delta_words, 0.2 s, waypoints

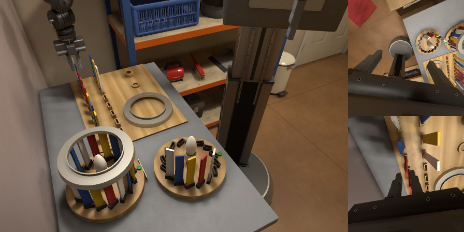R -415 576 926, 0 100 0, 89 0 46, 20. L 288 213 460, 0 100 0, -99 0 14, 110. Base. Camera 759, 0 68 73, 100 0 0

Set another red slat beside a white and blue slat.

R right 1 down 16 near 1 L down 1 near 1 B500500500
